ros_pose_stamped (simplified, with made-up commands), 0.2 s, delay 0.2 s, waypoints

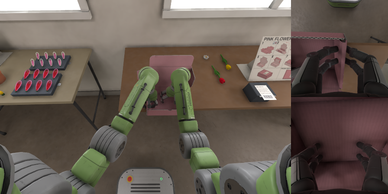R 563 -168 780, 15 1 -99, 1 100 1, 92, tips 18 -56 146, 18 52 147, -18 56 147, -18 -56 147. L 502 -21 814, 5 -3 -100, -1 100 -3, 11, tips 18 18 143, 18 -9 140, -18 -9 141, -18 18 144. Base. Head 0 55. Camera 98 -2 1468, 58 0 -82, 0 -100 0
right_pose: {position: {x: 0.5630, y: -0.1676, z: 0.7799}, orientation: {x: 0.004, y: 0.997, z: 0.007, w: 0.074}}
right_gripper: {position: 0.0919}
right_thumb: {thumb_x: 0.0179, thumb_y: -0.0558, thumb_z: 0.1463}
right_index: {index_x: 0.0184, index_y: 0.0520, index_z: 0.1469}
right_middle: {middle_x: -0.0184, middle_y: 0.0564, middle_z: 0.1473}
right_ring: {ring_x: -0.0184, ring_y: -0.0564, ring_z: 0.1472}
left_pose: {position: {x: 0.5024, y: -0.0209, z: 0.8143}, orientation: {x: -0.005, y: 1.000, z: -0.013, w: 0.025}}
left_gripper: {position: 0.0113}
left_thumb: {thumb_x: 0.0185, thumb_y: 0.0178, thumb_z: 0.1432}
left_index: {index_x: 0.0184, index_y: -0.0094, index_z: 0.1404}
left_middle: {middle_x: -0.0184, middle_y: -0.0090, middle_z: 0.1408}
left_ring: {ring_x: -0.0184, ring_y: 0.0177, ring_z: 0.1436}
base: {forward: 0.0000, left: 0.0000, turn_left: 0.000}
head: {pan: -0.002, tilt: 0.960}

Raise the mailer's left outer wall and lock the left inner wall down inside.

right_pose: {position: {x: 0.5613, y: -0.1666, z: 0.7707}, orientation: {x: 0.001, y: 0.998, z: 0.002, w: 0.071}}
right_gripper: {position: 0.0977}
right_thumb: {thumb_x: 0.0185, thumb_y: -0.0565, thumb_z: 0.1463}
right_index: {index_x: 0.0184, index_y: 0.0558, index_z: 0.1470}
right_middle: {middle_x: -0.0184, middle_y: 0.0562, middle_z: 0.1474}
right_ring: {ring_x: -0.0184, ring_y: -0.0562, ring_z: 0.1473}
left_pose: {position: {x: 0.5026, y: -0.0135, z: 0.8043}, orientation: {x: -0.002, y: 1.000, z: -0.010, w: 0.019}}
left_gripper: {position: 0.0000}
left_thumb: {thumb_x: 0.0185, thumb_y: -0.0088, thumb_z: 0.1295}
left_index: {index_x: 0.0184, index_y: 0.0224, index_z: 0.1211}
left_middle: {middle_x: -0.0184, middle_y: 0.0229, middle_z: 0.1206}
left_ring: {ring_x: -0.0184, ring_y: -0.0219, ring_z: 0.1196}
base: {forward: 0.0002, left: 0.0003, turn_left: 0.000}
